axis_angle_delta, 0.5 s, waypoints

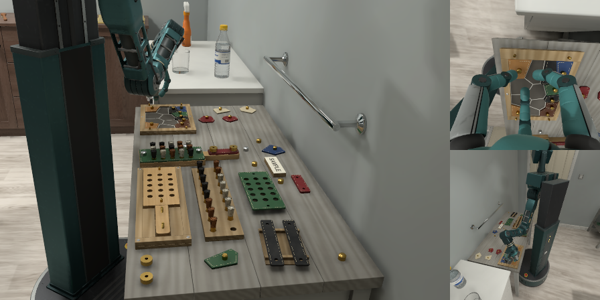R -79 371 71, -1 3 -100, 99 16 -1, 32, tips 0 -24 152, 21 12 152, -21 12 152. Base. Camera 821 -853 576, -40 81 -43, 89 46 5

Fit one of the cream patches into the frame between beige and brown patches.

position: 15.3 12.1 1.3; rotation: -0.10 -0.02 -0.99 13.9; gripper: 3.3; thumb: 0.0 0.0 0.0; index: 0.0 0.1 0.0; middle: -0.1 0.0 0.0
base: 0.0 0.0 0.0
